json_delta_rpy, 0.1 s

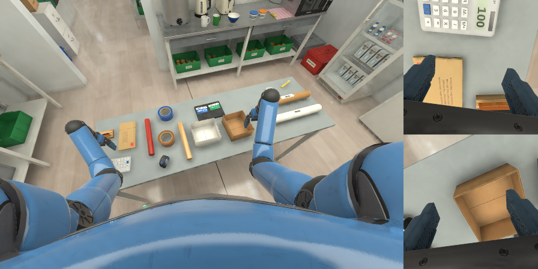R 529 -350 196, 0 0 -100, 0 100 0, 94. L 486 531 121, 0 0 -100, 0 100 0, 94. Base. Camera 96 -6 893, 49 -4 -87, -8 -100 0

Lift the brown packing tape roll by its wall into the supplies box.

{"right": {"position": {"x": 0.3, "y": 0.2, "z": -0.3}}, "left": {"position": {"x": 0.4, "y": 0.1, "z": -0.3}, "grip": 0.57}}
